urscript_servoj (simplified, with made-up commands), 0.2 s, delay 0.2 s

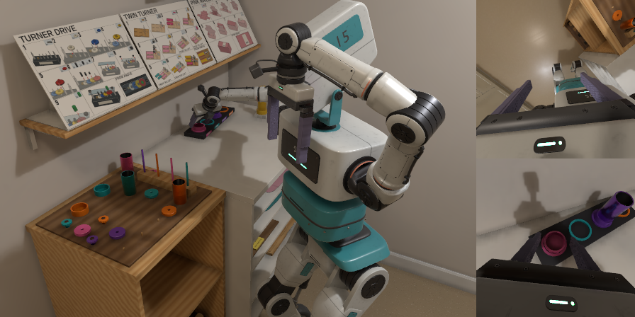R joints 95 121 -99 84 55 -58 -123, 155 -877 60, 8 -64 -76, -99 -13 0, 76. L joints 162 29 -108 91 -27 109 -117, 275 132 425, 0 0 -100, 0 -100 0, 128. Torso joints 319. Base. Camera 755 893 876, -37 -80 -48, -91 42 0
right: servoj([1.6517, 2.1155, -1.7358, 1.4665, 0.9622, -1.0198, -2.1488])
right: rq_move(103)
left: servoj([2.8301, 0.5106, -1.8813, 1.5949, -0.4768, 1.9056, -2.0397])
left: rq_move(0)
set_torso([0.319])
set_base([0.000, 0.000, 0.0000])

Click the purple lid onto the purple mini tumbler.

right: servoj([1.6339, 2.2146, -1.6913, 1.7107, 0.8361, -1.0321, -2.0668])
left: servoj([2.8310, 0.5077, -1.8806, 1.5859, -0.4757, 1.9117, -2.0417])
set_torso([0.317])
set_base([0.000, 0.000, -0.0001])
